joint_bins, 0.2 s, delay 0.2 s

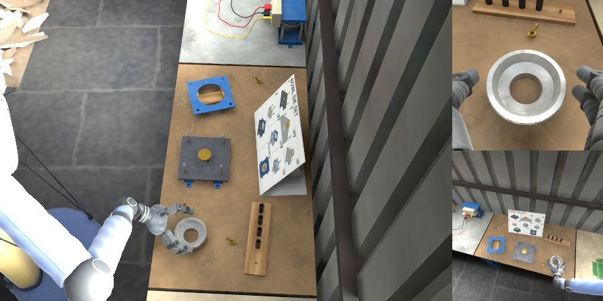R joints 77 65 -137 121 20 -70 -161, 637 -475 73, 69 -33 -64, -43 -90 1, 135, tips 0 -80 177, 15 78 178, -15 78 178. Torso joints 927. Base. Camera 499 -1226 1811, 20 50 -84, 93 -38 -1

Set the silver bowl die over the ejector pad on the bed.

127 126 127 126 130 129 128 227 128 128 128 128 128 128 128 128 128 128 128 128 128
